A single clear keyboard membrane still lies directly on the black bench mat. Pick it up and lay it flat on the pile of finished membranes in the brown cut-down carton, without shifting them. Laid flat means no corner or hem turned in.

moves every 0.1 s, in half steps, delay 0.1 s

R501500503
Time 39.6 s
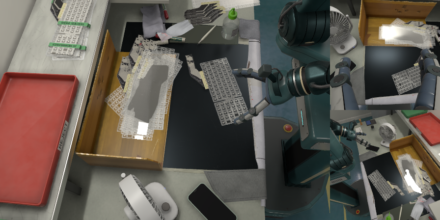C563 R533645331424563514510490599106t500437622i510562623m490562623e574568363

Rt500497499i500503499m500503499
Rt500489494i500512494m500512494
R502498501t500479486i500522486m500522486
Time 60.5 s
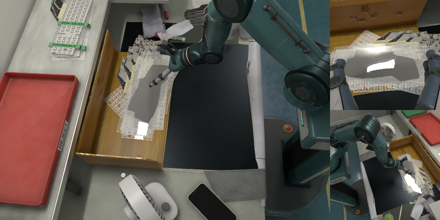C563 R482689386421558517521500598106t500430618i510569620m490569620e536598369

R561468490
R543480493
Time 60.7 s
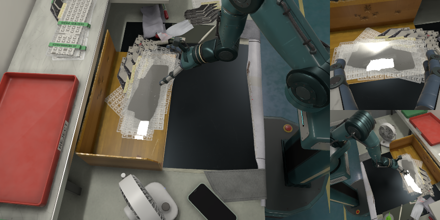C563 R490685385421558517521499598106t500430618i510569620m490569620e541594369

R528488495
R516494498
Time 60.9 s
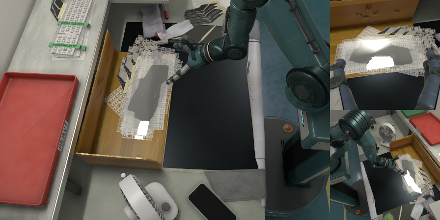C563 R494683384421558517521500598106t500430618i510569620m490569620e543592370

hold
hold
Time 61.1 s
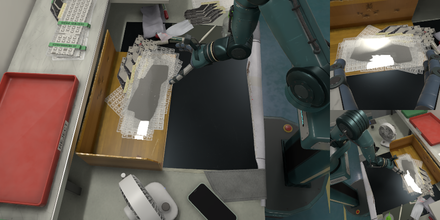C563 R495682383421558517521500598106t500430618i510569620m490569620e543592370

hold
hold
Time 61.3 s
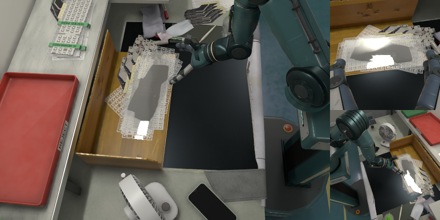C563 R495682384421558517521500598106t500430618i510569620m490569620e543592370

hold
hold
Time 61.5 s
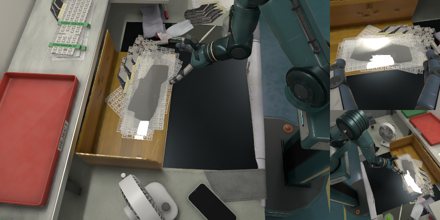C563 R495682384421558517521500598106t500430618i510569620m490569620e543592370

hold
hold
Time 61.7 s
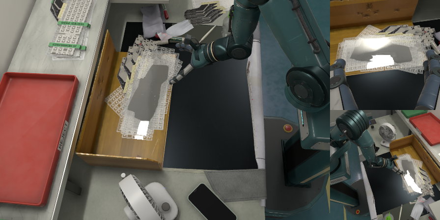C563 R495682384421558517521500598106t500430618i510569620m490569620e543592370

hold
hold
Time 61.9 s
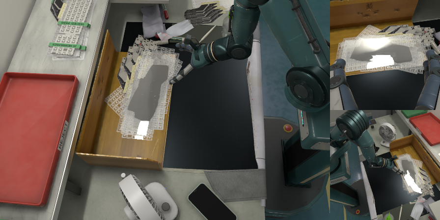C563 R495682384421558517521500598106t500430618i510569620m490569620e543592370

done
